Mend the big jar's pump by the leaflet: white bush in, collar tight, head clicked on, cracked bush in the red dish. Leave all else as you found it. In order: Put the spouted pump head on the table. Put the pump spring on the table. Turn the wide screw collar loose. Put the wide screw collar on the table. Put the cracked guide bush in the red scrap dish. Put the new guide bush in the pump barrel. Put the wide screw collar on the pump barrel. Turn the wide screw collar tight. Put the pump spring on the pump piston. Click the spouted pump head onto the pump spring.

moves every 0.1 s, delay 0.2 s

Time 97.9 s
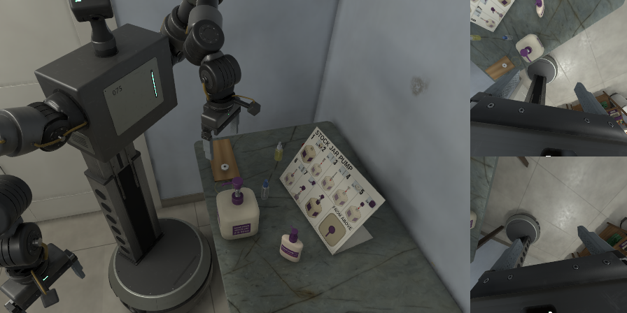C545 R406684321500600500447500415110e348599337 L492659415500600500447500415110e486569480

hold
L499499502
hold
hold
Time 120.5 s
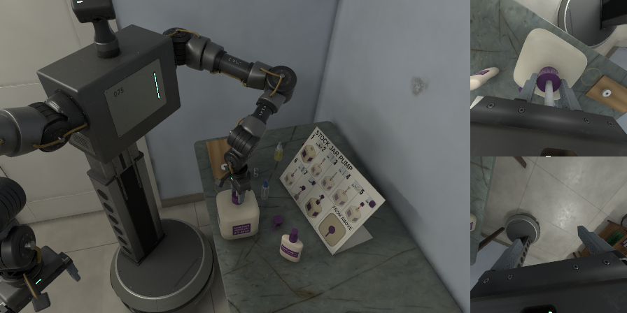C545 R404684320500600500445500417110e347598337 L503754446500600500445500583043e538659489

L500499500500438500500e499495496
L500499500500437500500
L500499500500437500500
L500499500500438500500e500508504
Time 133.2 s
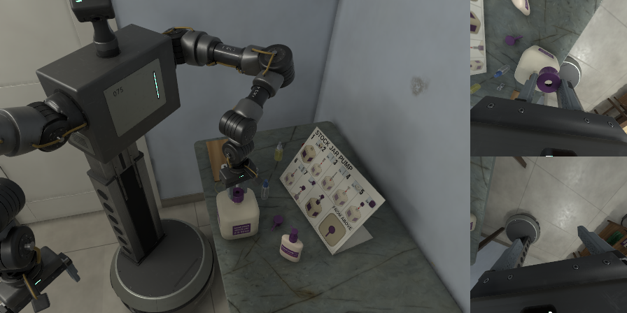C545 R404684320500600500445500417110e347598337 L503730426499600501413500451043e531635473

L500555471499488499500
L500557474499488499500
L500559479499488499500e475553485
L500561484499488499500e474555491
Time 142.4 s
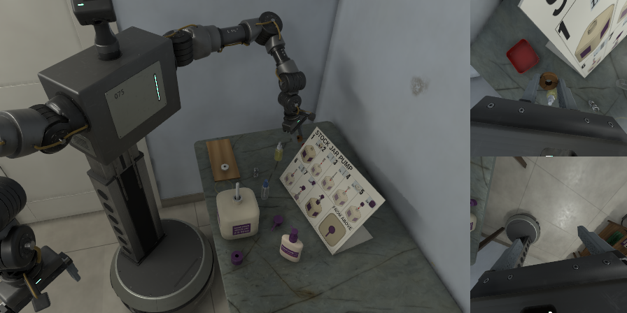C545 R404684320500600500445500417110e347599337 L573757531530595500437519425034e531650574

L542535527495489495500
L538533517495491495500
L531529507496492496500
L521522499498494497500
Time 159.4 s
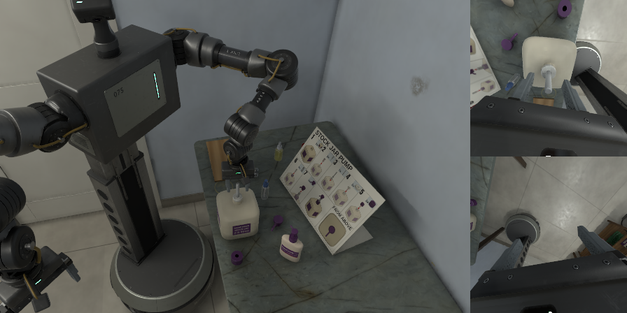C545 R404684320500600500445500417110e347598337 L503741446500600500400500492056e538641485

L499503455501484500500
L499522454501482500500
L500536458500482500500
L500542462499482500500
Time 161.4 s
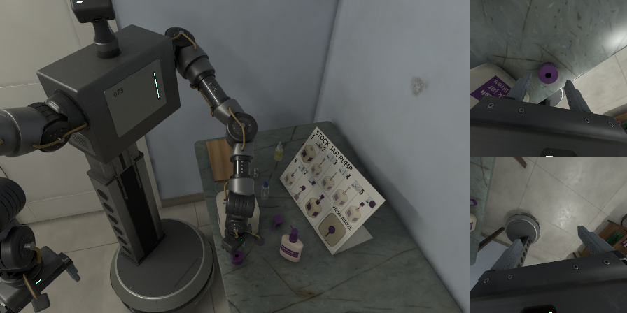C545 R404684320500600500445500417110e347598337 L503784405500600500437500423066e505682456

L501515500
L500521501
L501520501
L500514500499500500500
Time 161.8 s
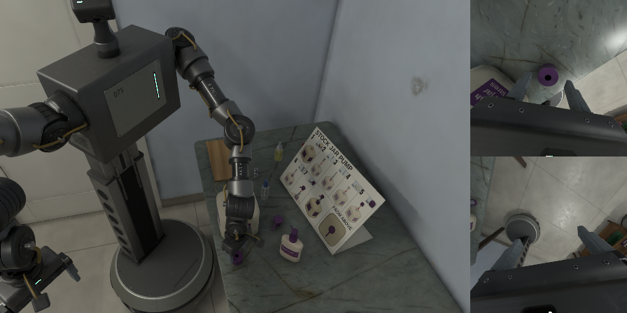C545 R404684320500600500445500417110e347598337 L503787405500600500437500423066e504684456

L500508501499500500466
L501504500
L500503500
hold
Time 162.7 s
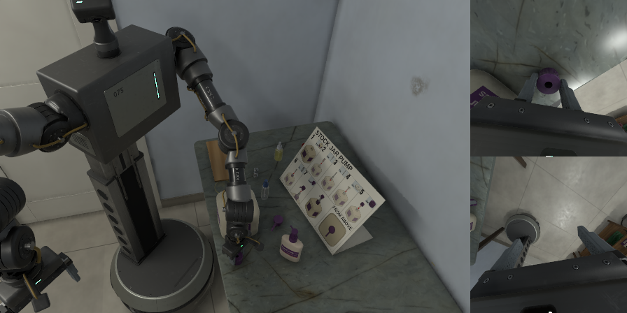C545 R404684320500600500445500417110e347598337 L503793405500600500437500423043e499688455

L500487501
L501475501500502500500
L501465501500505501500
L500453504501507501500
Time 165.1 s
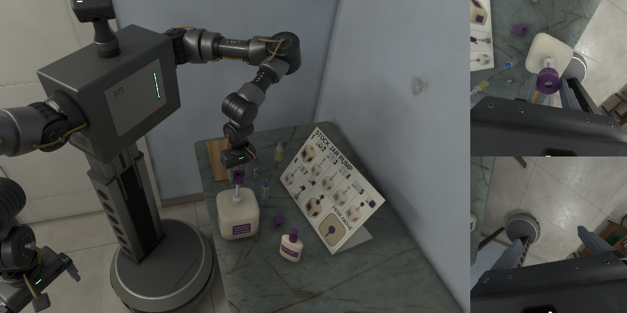C545 R404684320500600500445500417110e347598337 L503726446500600499409500458043e538630489

L500507500501499500500
L500513500501498500500
L499515500501497499500
L500512500500497499500
L500511500500497500500
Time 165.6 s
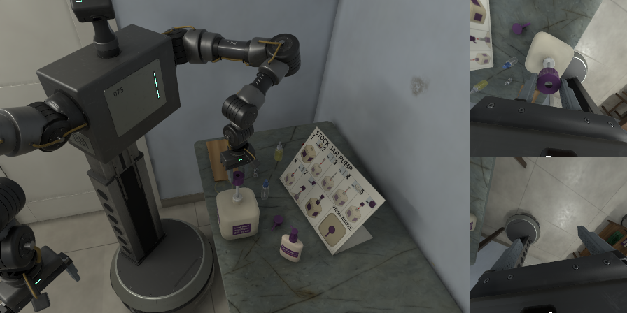C545 R404684320500600500445500417110e347598337 L503729446500600501410500457043e538632488

L500512501499497500500
L500517501499497500500
L500523501500497500500
L501528500500497500500
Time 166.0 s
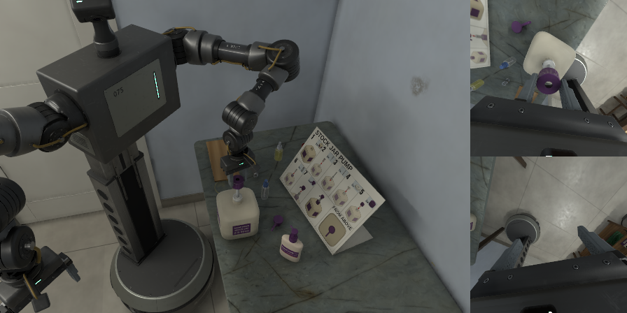C545 R404684320500600500445500417110e347598337 L503733446500600500411500454043e538636487

L500531500500497500500
L500531500
L500528500500497500500e497520496
L500522500500497500500
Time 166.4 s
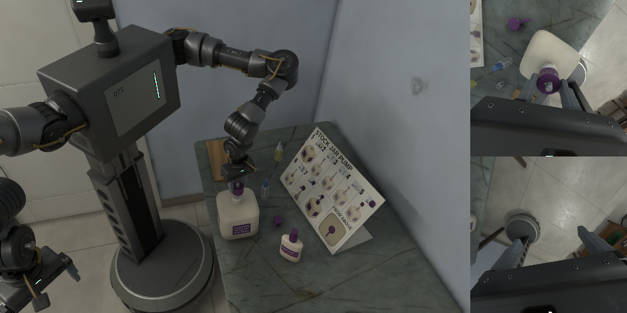C545 R404684320500600500445500417110e347598337 L503743446500600500413500450043e538645486

L500516500
L500510500499499500500
L500506501
L500503501500499500500
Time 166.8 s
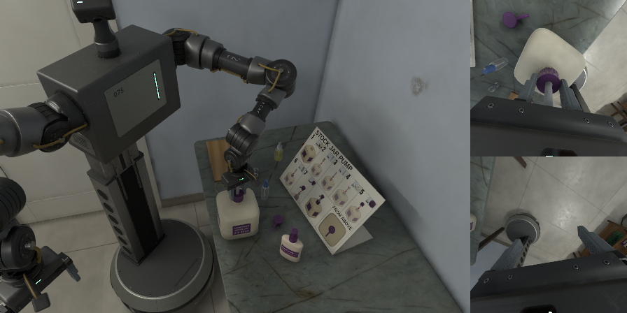C545 R404684320500600500445500417110e347598337 L503753446500600501415500447043e537652485

hold
hold
L499502501500523500500
L499502501500546500500
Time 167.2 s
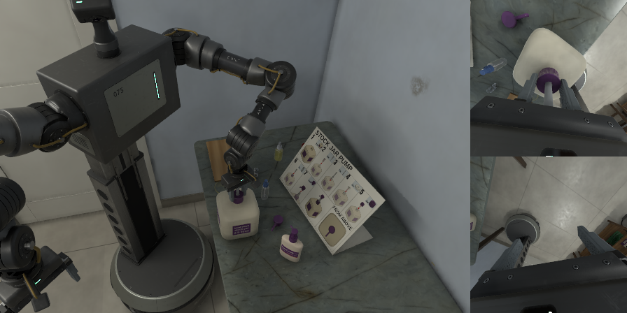C545 R404684320500600500445500417110e347598337 L503754446500600500416500446043e537653486

L499502501500560500500e497490492
L499502501500561500500
L500502501501562500500
L500502501501563500500
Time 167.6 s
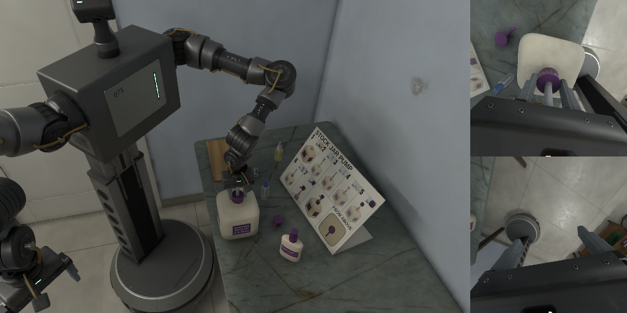C545 R404684320500600500445500417110e347598337 L503754446500600500400500490043e537651484

L500502501500563500500e497491493
L500502501500562500500e498494495
L500502501501562500500e500500499
L500502501501562500500
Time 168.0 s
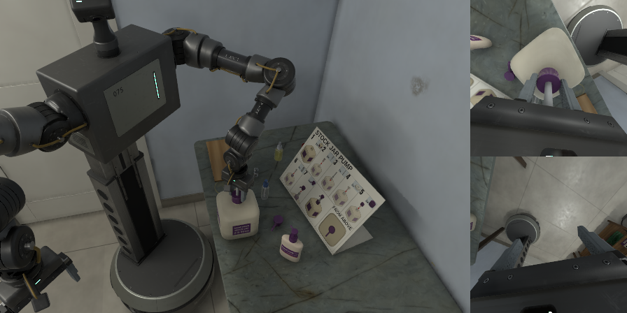C545 R404684320500600500445500417110e347598337 L503754446500600500425500566043e536647482

L500502501500562500500e499501499
L500502500500562500500e499502499
L500502500501562500500
L500502500501562500500e500503500
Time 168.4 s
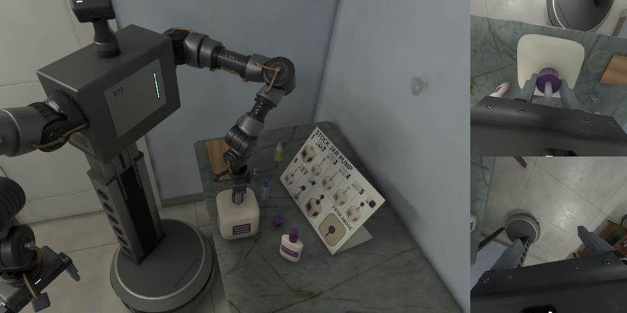C545 R404684320500600500445500417110e347598337 L503754446500600500497500600043e536647481

L500502500501562500500
L500502500501562500500
L500502500501562500500e500500499
L500502500501562500500e500506501
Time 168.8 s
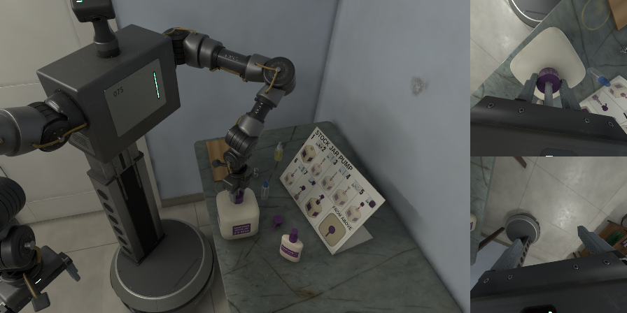C545 R404684320500600500445500417110e347598337 L503754446500600500571500571043e536647482

L500502500500562500500
L500502500500562500500e499500498
L500502500500562500500e499503499
L499502500500562500500
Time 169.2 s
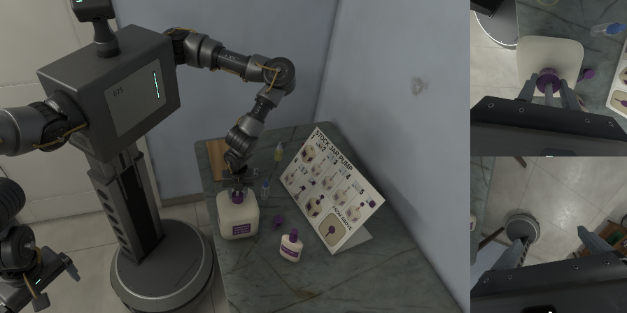C545 R404684320500600500445500417110e347598337 L503754447500600500600500497043e536647482

L499502500500562500500e499502499
L499502500500562500500e498503498
L499502500500562500500
L499503500500562500500
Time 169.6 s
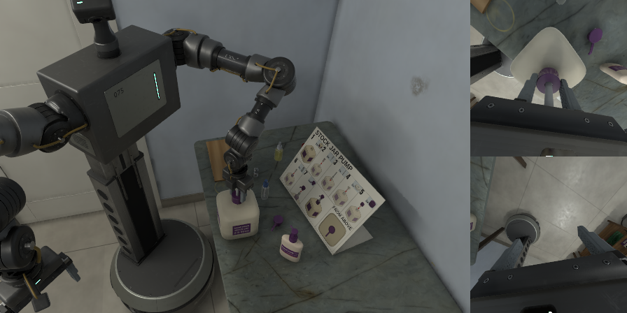C545 R404684320500600500445500417110e347598337 L503755446500600500566500425043e536647481

L499503500501562500500
L499503500501559500511
L499502500501540500500
hold
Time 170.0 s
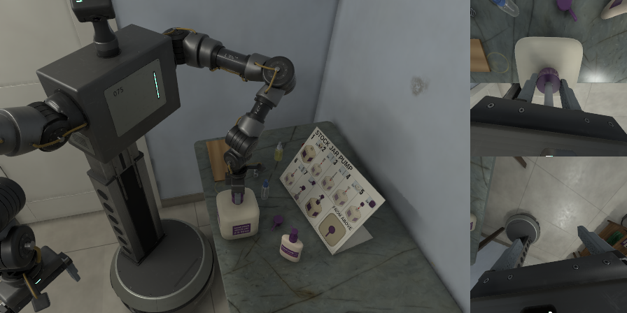C545 R404684320500600500445500417110e347598337 L503755446501600500491500400043e535645480

hold
L500500500500496500500
L500499501500477500500
L500499501500455500500e503504505
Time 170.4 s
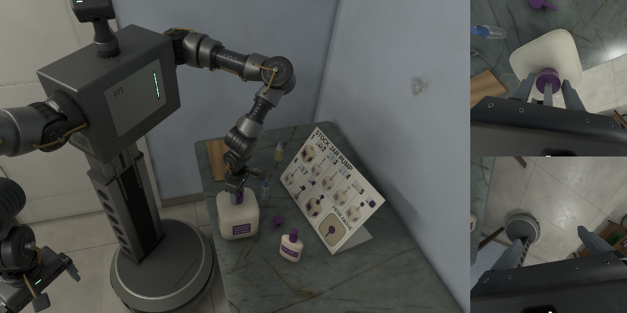C545 R404684320500600500445500417110e347598337 L503755446501600501457501410054e534644479

L500499501500441500500
L500499500499438500500
L500499500499437500500
L500499500500437500500
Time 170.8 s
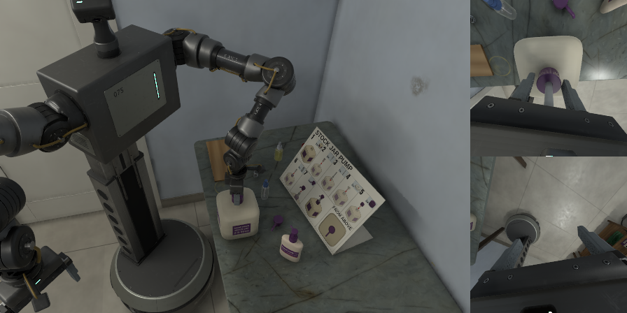C545 R404684320500600500445500417110e347598337 L503755446500600501503501400054e535646480

L500499500500437500500
L500499500500437499500e501509504
L500500500500437499500
L500499500500437500500
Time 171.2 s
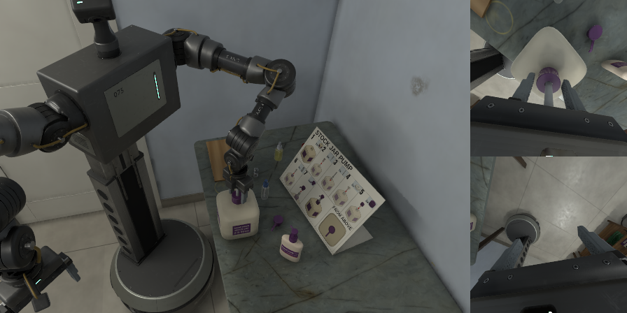C545 R404684320500600500445500417110e347598337 L503754446500600500577500436054e537650484

L500500501500437500500e501508505
L500500501500437500500
L500500500500437499500
L500501500500437499500
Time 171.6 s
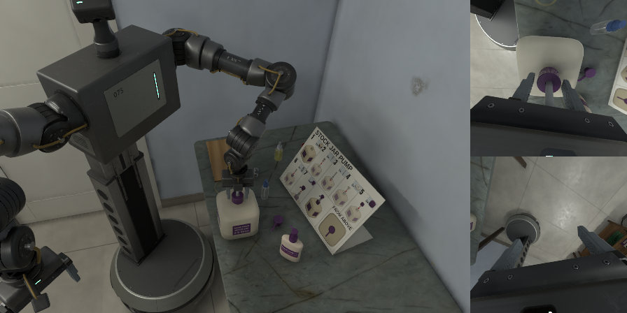C545 R404684320500600500445500417110e347598337 L503754446500600500599500514054e537654486

L500500500500438499500
L500500500500441500500
L500500500500460500500
L500500500500482500500
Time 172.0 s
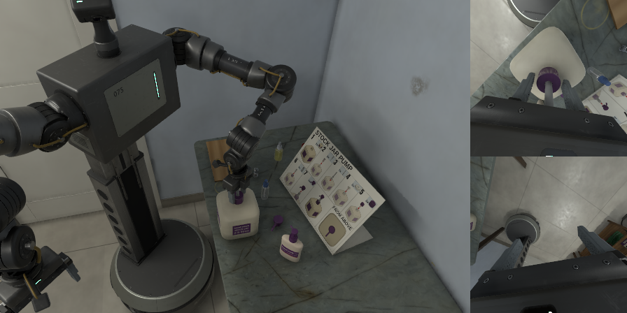C545 R404684320500600500445500417110e347598337 L503754446500600500556499583054e537658488

hold
L500500500500500500478
hold
hold
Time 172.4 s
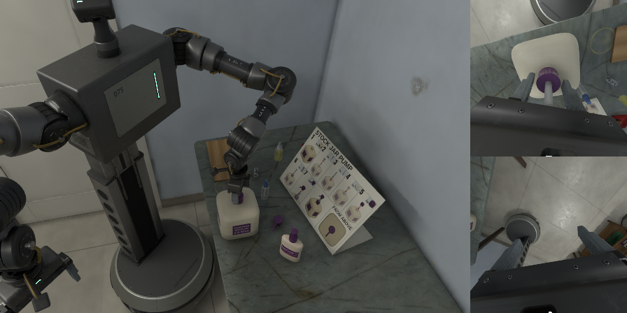C545 R404684320500600500445500417110e347598337 L503754446500600501523499597054e537660489

hold
L500500500500504500500e500496498
L500500500500524500500e500492496
L500500500500546500500
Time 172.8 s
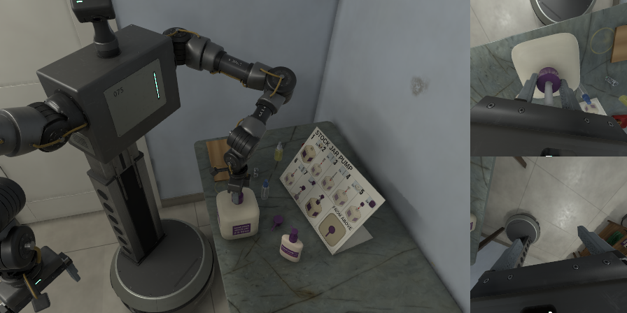C545 R404684320500600500445500417110e347598337 L503754446500600500523500597043e537660489

L500500500500559500500
L500500500500562500500
L500500500500562500500
L500500500500563501500e499488494
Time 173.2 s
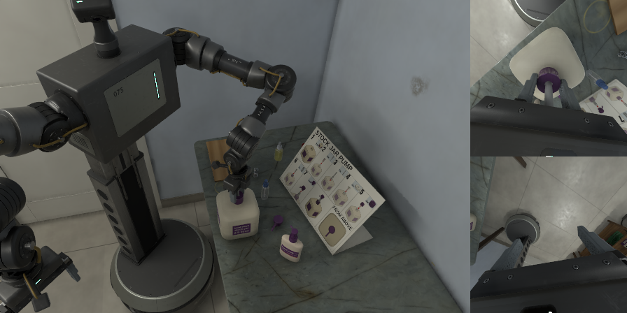C545 R404684320500600500445500417110e347598337 L503755446500600501566499575043e537657487

L500500500500563501500
L500500500500563501500
L500500500500563501500
L500500500501563501500
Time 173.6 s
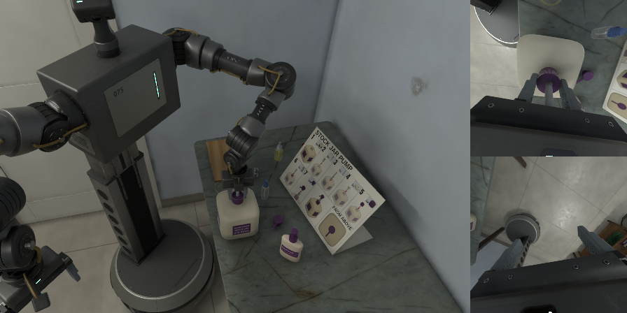C545 R404684320500600500445500417110e347598337 L503755446501600500600499501043e537653485

L499500500501563501500
L499500500501563501500e497489492
L499500500501563501500
L499500500501563500500
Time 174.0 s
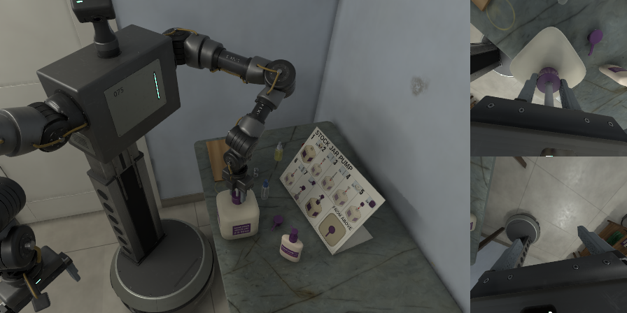C545 R404684320500600500445500417110e347598337 L503755446501600500568500426043e536650483

L499500500501563500500e496488491
L499500500501559500511
L499500500501540500500
L499500501501518500500
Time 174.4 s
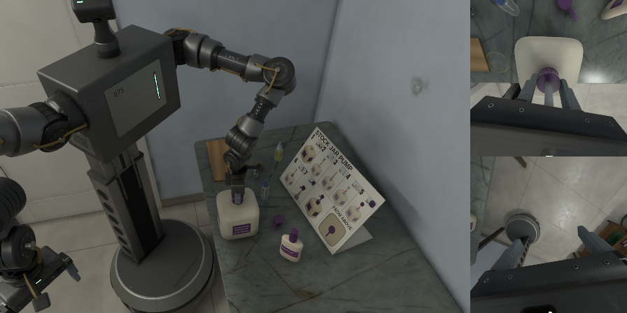C545 R405684320500600500445500417110e347598337 L503755446501600500491500400043e535646480

L500500501501504500500
hold
L501500500
hold
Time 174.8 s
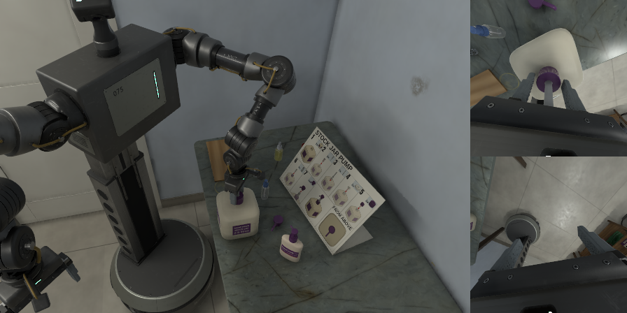C545 R404684320500600500445500417110e347598337 L503755446500600500457500410054e535644479

hold
hold
L500500500500478500500
L500500500500457500500
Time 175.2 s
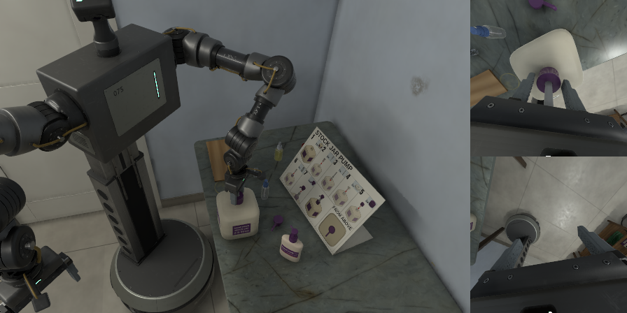C545 R404684320500600500445500417110e347598337 L503755446500600500457500410054e535644479

L500500501500443500500
L501500501500442500500e502507505
L500500501500442500500
L500500500500442499500
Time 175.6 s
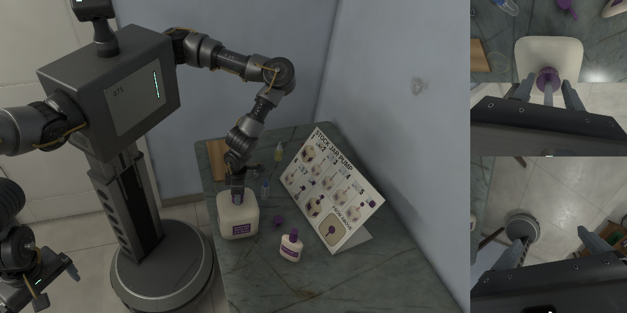C545 R404684320500600500445500417110e347598337 L503755446500600500510500401054e535647481

L499500500500442499500
L500500500500442500500
L500500500500442500500
L501500500500443500500
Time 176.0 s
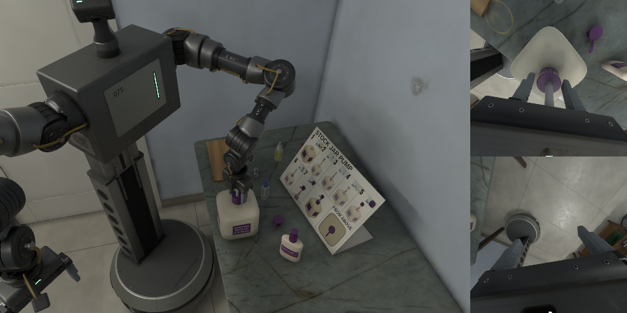C545 R404684320500600500445500417110e347598337 L503755446500600501577500436054e536650483

L500501500500442499500e501509504
L500500500500442499500
L499500500500442499500
L500500500500442500500
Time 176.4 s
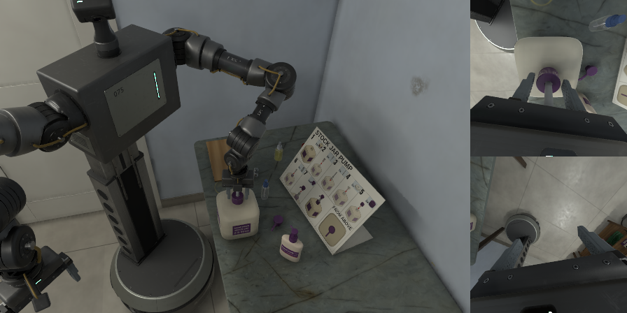C545 R404684320500600500445500417110e347598337 L503755446500600500600500508054e537654486

L500500500500442500500e501508505
L500500501500442500500
L500500500500442499500
L500500500500441499500
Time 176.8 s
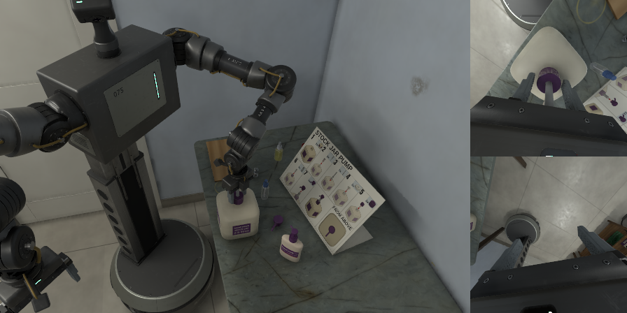C545 R404684320500600500445500417110e347598337 L503755446500600500566500575054e537658487

L500500500500442500500e500500500
L500500501500442500500e500495498
L500499500500442500500
L500500500500445500500
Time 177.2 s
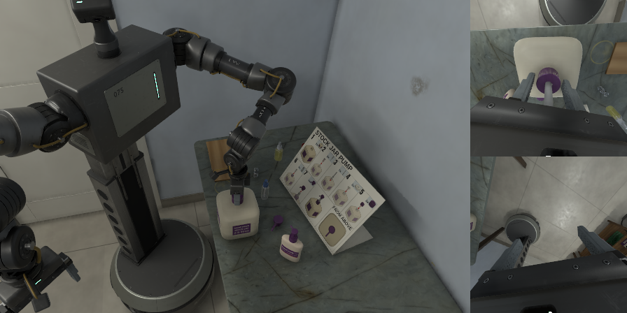C545 R404684320500600500445500417110e347598337 L503755446500600500494500600054e537661489

L500500500500463500500
hold
hold
L500500500500500500478
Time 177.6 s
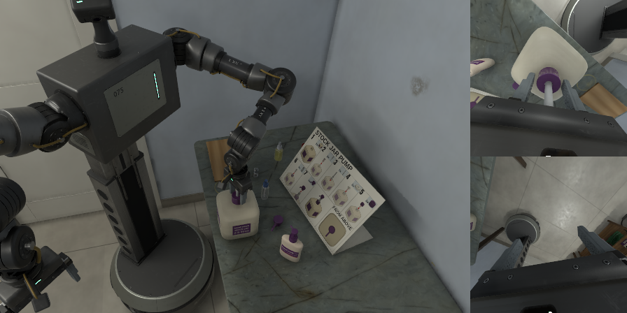C545 R404684320500600500445500417110e347598337 L503755446500600500438500579054e537661489

hold
hold
hold
hold
hold
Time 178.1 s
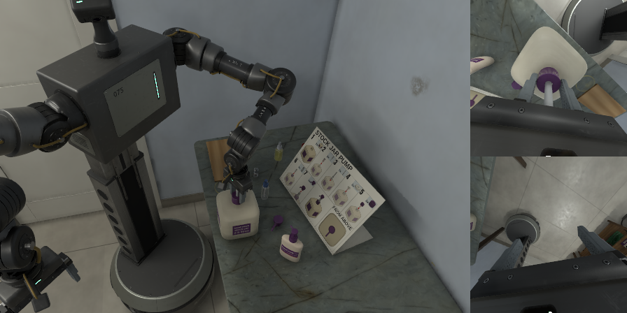C545 R404684320500600500445500417110e347598337 L503755446500600500438500578043e537661489

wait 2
L500500500500522500500e500494497
L500501500500544500500
L500501500500558500500
L500501500500558500500
